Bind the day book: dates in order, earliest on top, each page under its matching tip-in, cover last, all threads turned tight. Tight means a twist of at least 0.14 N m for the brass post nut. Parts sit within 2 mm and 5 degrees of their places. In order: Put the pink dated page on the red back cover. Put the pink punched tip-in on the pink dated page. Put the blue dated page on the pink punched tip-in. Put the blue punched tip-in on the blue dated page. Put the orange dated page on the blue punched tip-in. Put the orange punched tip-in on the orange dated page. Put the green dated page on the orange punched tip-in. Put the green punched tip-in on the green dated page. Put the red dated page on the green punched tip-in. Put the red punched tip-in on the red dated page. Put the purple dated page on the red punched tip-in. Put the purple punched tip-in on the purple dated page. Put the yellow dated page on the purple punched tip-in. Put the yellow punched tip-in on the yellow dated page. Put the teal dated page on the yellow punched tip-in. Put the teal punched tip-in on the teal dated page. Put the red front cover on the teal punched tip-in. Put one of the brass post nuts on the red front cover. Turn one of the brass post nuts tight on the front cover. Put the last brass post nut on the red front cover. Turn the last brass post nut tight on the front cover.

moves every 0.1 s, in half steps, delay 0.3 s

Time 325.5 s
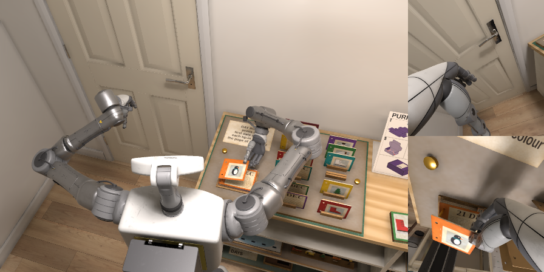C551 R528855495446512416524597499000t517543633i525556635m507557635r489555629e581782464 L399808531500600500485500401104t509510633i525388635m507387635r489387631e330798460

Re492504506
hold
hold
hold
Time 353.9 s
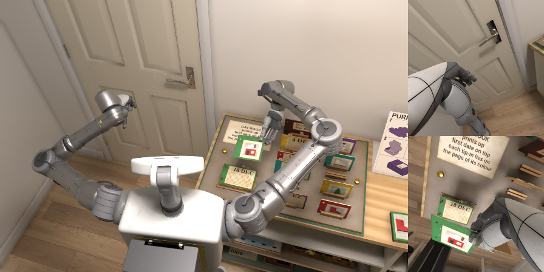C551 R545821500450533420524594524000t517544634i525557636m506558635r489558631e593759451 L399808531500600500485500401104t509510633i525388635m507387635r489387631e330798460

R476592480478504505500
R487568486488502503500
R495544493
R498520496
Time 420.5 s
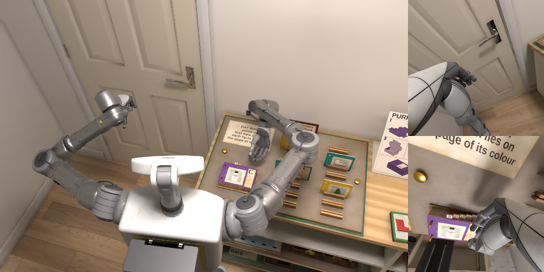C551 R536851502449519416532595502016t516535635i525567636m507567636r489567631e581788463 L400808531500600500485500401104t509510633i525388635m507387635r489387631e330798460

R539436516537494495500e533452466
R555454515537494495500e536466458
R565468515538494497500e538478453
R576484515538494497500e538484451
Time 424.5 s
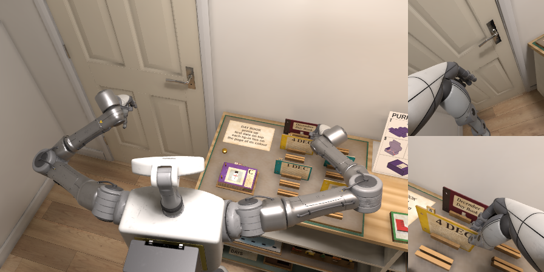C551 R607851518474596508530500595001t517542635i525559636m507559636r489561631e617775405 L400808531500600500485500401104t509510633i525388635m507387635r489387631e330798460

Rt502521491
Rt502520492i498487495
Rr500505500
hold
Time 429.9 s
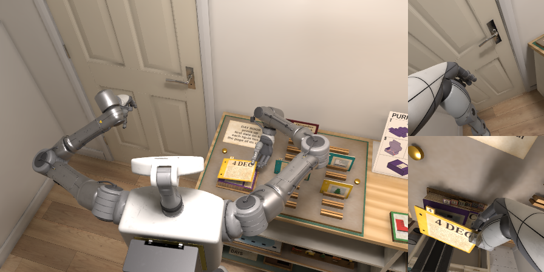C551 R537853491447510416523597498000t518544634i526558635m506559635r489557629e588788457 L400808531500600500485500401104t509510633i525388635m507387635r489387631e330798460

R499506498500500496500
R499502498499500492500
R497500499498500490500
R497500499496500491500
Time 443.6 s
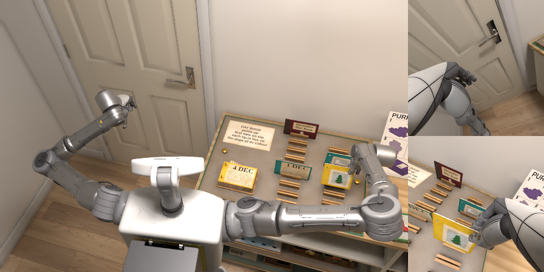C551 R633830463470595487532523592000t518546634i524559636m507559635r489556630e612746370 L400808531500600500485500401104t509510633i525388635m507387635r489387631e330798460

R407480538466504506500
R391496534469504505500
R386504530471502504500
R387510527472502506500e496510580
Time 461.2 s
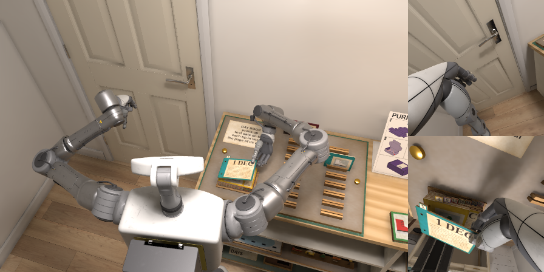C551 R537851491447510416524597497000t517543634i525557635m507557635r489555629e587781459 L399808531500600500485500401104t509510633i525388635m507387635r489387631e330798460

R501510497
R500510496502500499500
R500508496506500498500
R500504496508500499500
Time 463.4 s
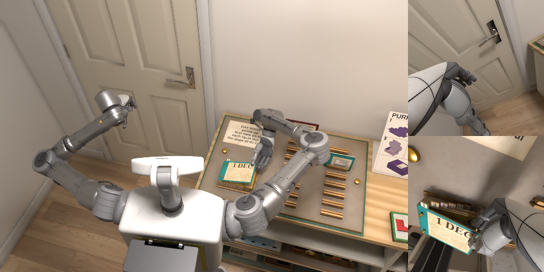C551 R537856491447515416524597501008t516536633i525562635m507559636r489554628e588783458 L400808531500600500485500401104t509510633i525388635m507387635r489387631e330798460

R543466538504500498500
R535440531515498495500
R523420518528496494500
R517410508534496494500
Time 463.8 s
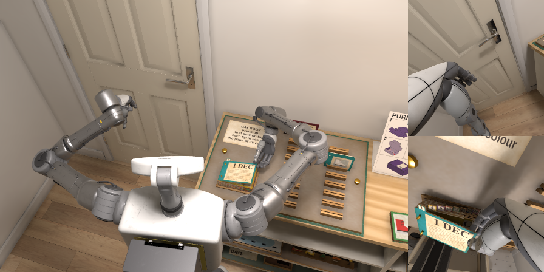C551 R541854495447514416524597501016t516535634i525567635m507567636r489566631e586783459 L399808531500600500485500401104t509510633i525388635m507387635r489387631e330798460

R518414505536496493500e534430459
R532426504536496493500e535438454
R549442503537494495500e538454447
R572458499537494495500e542466436
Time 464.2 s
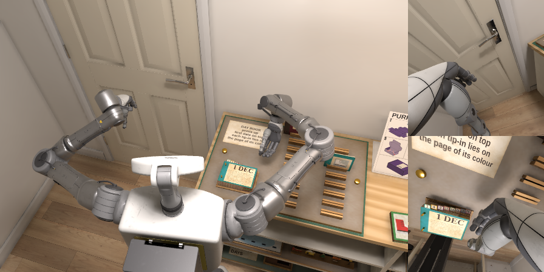C551 R547841500450530419528594518017t516534634i525567635m507568636r489567631e591773455 L400808531500600500485500401104t509510633i525388635m507387635r489387631e330798460

R589470494536496493500
R603484490534496494500
R608492488533496495500
R609496490533496495500
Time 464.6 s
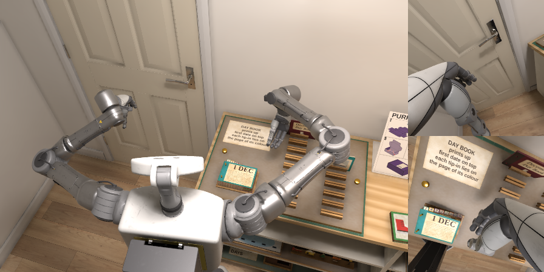C551 R556829502454553429531585543017t516534634i525567635m507568636r489567631e600761443 L399808531500600500485500401104t509510633i525388635m507387635r489387631e330798460

R609498490533496495500
R609498490533496495500
R609498490532498493500e519492439
R609498490532498493500
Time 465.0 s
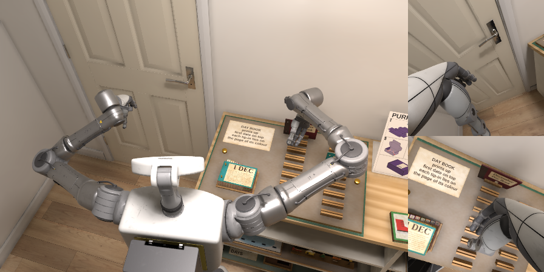C551 R579827501459571442532570563017t516534634i525567635m507568636r489567631e609759426 L400808531500600500485500401104t509510633i525388635m507387635r489387631e330798460

R608498488532496493500
R608500488533496495500
R608498488533496495500
R606498489533496495500
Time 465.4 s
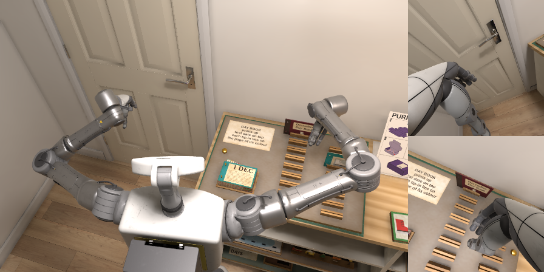C551 R599828500463582457533555577017t516534634i525567635m507568636r489567632e613757412 L400808531500600500485500401104t509510633i525388635m507387635r489387631e330798460

R605502485534496492500
R596516480536496493500
R581532471536496493500
R559550466533498495500
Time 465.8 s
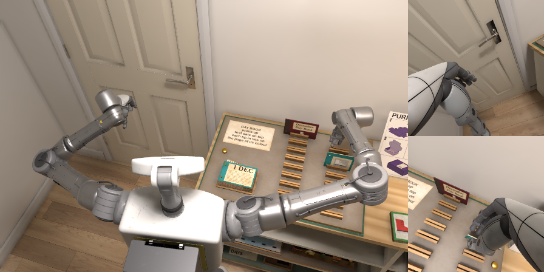C551 R625828499467592478532532589017t516534634i525567635m507568636r489567632e616758401 L400808531500600500485500401104t509510633i525388635m507387635r489387631e330798460

R540562467528498494500
R519568479518498497500
R505566491e502520514
R497554497
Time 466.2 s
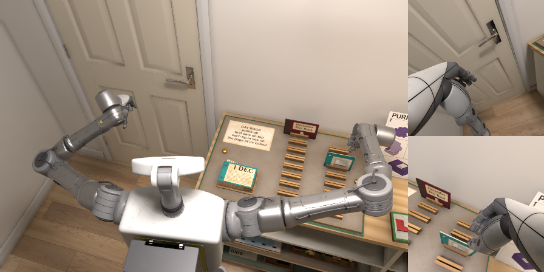C551 R643835495472596501530508595017t516534634i525567635m507568636r489567632e617759393 L400808531500600500485500401104t509510633i525388635m507387635r489387631e330798460

R496536500
R497518497
hold
hold
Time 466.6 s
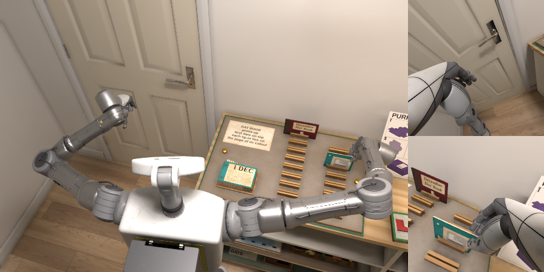C551 R646848493473596508529500596017t516534634i525567635m507568636r489567632e617763393 L400808531500600500485500401104t509510633i525388635m507387635r489387631e330798460

hold
hold
hold
R497498499
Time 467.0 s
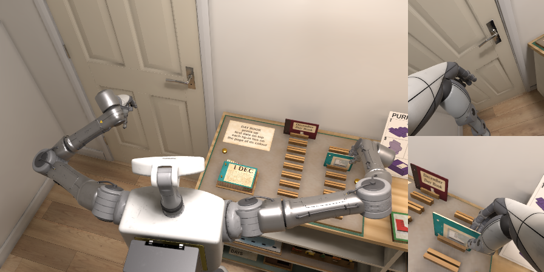C551 R646851493473596508529500596017t516534634i525567635m507568636r489567632e618764394 L400808531500600500485500401104t509510633i525388635m507387635r489387631e330798460

R496498500
hold
R497496497
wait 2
Rt501504500i500497500m500495499r500496500
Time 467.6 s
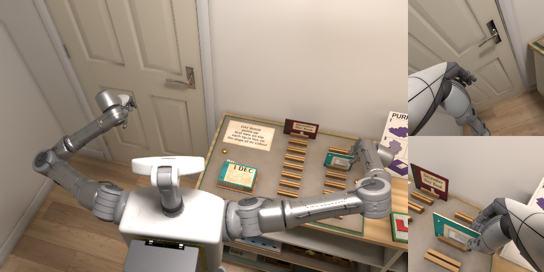C551 R645851493473596508529500596017t516534634i525567635m507568636r489567632e617764394 L400808531500600500485500401104t509510633i525388635m507387635r489387631e330798460

Rt501506500i500495500m500494499r500495500
Ri500495500m500494500r500494500
Rt501505500i500495500m500495500r500494500
Rt501504500i500495500m500495500r500494500
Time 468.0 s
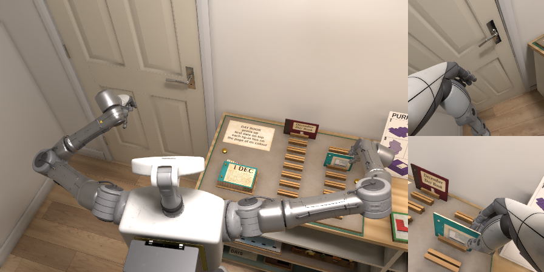C551 R645851493473596508529500596013t516536634i525565635m507565635r489565632e617764394 L400808531500600500485500401104t509510633i525388635m507387635r489387631e330798460

Rt501504500i500495500m500495500r500494500
Ri500495500m500498500
Rt501508497i499496498m500498498r500497500
Rt502517493i498493496m499496497
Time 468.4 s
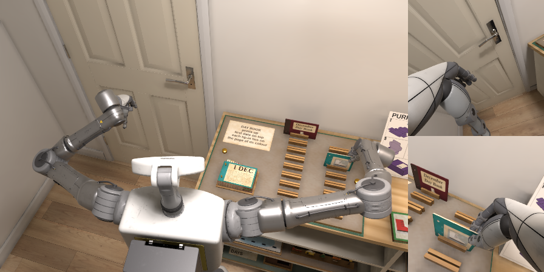C551 R645851493473596508529500596001t517542635i525559636m507559636r489558632e617764394 L400808531500600500485500401104t509510633i525388635m507387635r489387631e330798460

Rt503523490i497490495m499494497
Rt502521491i497489495
Rt502520492i498488495m500493497r500499500
Rt501519492i498487495
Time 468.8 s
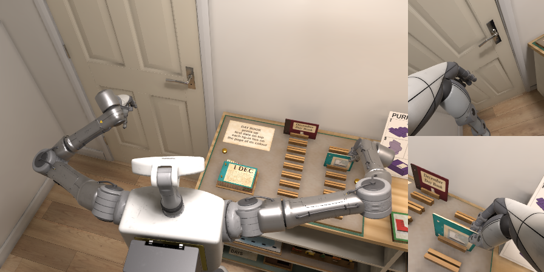C551 R645851493473596508529500596000t518544634i525558635m506558635r489554632e617764394 L400808531500600500485500401104t509510633i525388635m507387635r489387631e330798460

Rt501519492
Rt501520492i498488495
Rr500505500
hold
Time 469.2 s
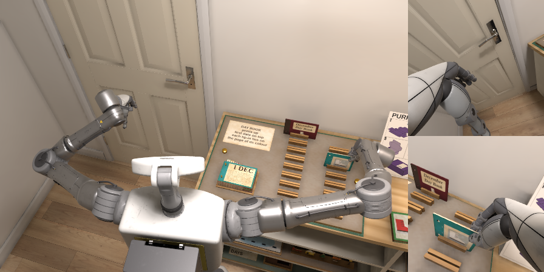C551 R645851493473596508529500596000t518545634i525558635m507558635r489553632e617764394 L400808531500600500485500401104t509510633i525388635m507387635r489387631e330798460

hold
Rr500501499
hold
Rr500499498
hold
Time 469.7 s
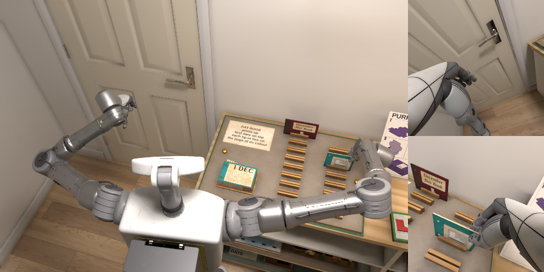C551 R645851493473596508529500596000t518544634i526558635m507558635r489558631e617764394 L400808531500600500485500401104t509510633i525388635m507387635r489387631e330798460

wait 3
R497482499
R498464501498500501500
R497440508492502501500
R492424517481504502500
R490416528471504504500
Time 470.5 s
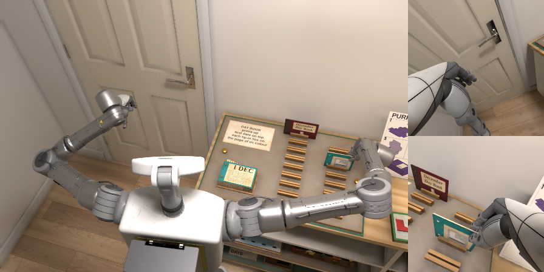C551 R645849493473596508529500596000t518544634i526558635m507558635r489557629e617763394 L400808531500600500485500401104t509510633i525388635m507387635r489387631e330798460

R489420535465504504500
R491422539463504505500
R489422540461506506500
R481426537461506506500e470492611
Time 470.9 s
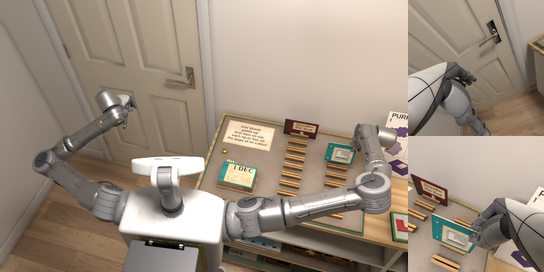C551 R644836496472596497531512594000t518545634i526558635m507558635r489557629e617760396 L400808531500600500485500401104t509510633i525388635m507387635r489387631e330798460

R468432531461506506500e463490612
R440450522465504504500e469488583
R411474510467504504500
R393492499469502505500
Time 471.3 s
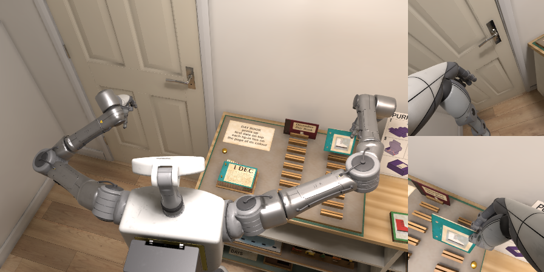C551 R641819504466589470534541585000t518545634i526558635m507558635r489557629e613759414 L400808531500600500485500401104t509510633i525388635m507387635r489387631e330798460

R388502494474502505500
R384510494474502505500
R384510494474504505500e485492531
R384510494474504505500
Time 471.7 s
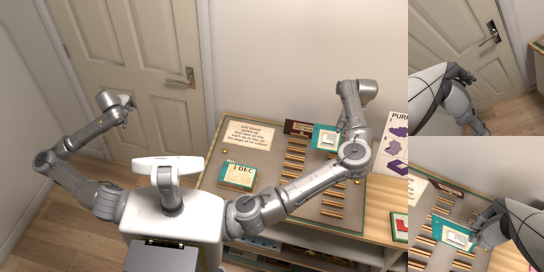C551 R626814505463581454535558573000t518545634i526558635m507558635r489557629e609757425 L400808531500600500485500401104t509510633i525388635m507387635r489387631e330798460

R386508493476504506500
R386510493476504506500
R386510493475504507500
R386510493475502507500
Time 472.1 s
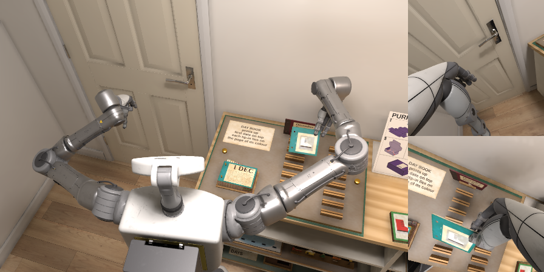C551 R600816503460569440536573559000t518545634i526558635m507558635r489557629e607755428 L400808531500600500485500401104t509510633i525388635m507387635r489387631e330798460

R385510491475502507500
R385510491476504504500e467504554
R386510493476504504500e462506558
R387510490475504507500e460510559
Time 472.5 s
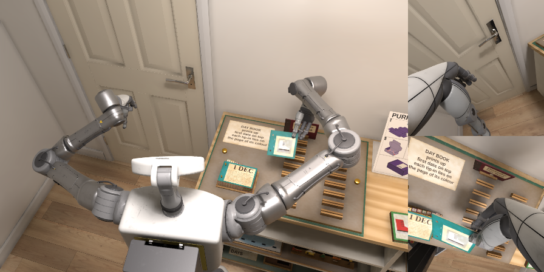C551 R580817502456558431535582546000t518545634i526558635m507558635r489557629e603756436 L400808531500600500485500401104t509510633i525388635m507387635r489387631e330798460

R388512492475504507500
R393522490474504505500
R399540487469506505500
R416564482466506506500
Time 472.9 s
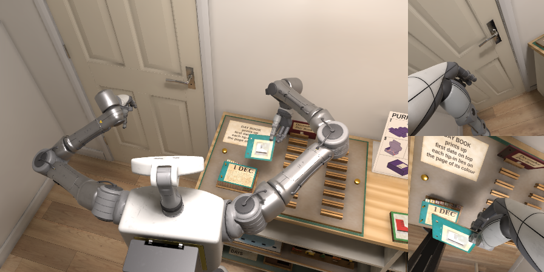C551 R556819500453543423533589530000t518545634i526558635m507558635r489557629e597757446 L400808531500600500485500401104t509510633i525388635m507387635r489387631e330798460

R437586480466506506500
R459592481470506506500e460574544
R476584484476504506500e469566533
R489564490488502503500e478550518
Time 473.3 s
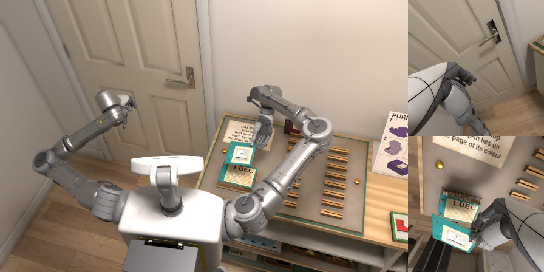C551 R533829497449521417531595506000t518545634i526558635m507558635r489557629e588764458 L399808531500600500485500401104t509510633i525388635m507387635r489387631e330798460

R497542493e487534510
R500520496e492514506
hold
hold
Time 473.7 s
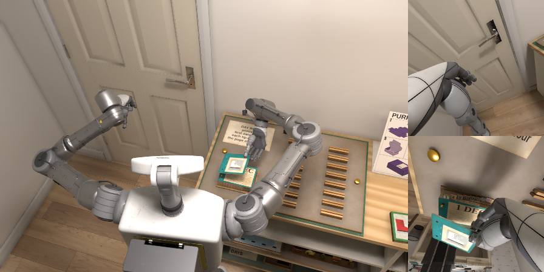C551 R528844494447508416528596491000t518545634i526558635m507558635r489557629e581777464 L400808531500600500485500401104t509510633i525388635m507387635r489387631e330798460

hold
hold
hold
R504498498
